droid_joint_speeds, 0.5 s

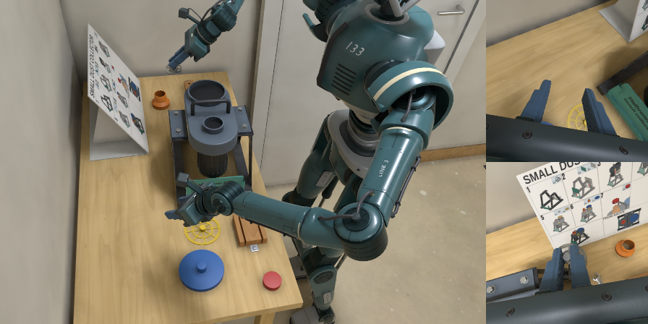R joints 103 69 -115 126 41 -62 -100, 500 -302 314, 70 -9 -71, -13 -99 0, 10. L joints 70 51 -95 97 -113 25 9, 550 153 186, 51 -51 -69, -71 -71 0, 45. Torso joints 494. Base. Camera 598 860 1084, -20 -67 -72, -97 22 6

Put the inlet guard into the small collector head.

[0.11, -0.52, 0.11, 0.30, 0.13, -0.43, 0.42, 1.00, 0.00, 0.00, 0.00, 0.00, 0.00, 0.00, 0.00, 0.59, -0.002, 0.000, 0.000, 0.000]
